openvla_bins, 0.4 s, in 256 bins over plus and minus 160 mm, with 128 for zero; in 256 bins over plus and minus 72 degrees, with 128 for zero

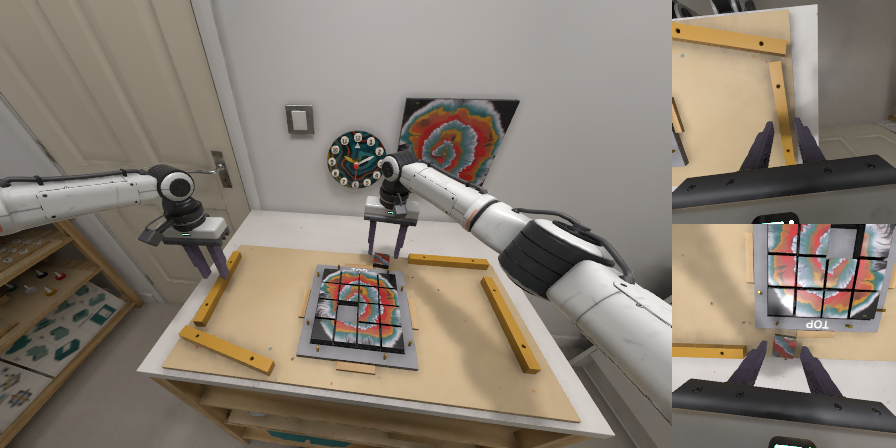R 138 79 650, 0 80 60, -98 -13 17, 62. L -313 126 583, 0 79 62, -100 -3 4, 38. Base. Head 0 38. Camera 1369, 0 -79 -61

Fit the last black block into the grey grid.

130 127 131 128 129 129 124 128 128 128 128 128 128 75 128 128 128 128 128
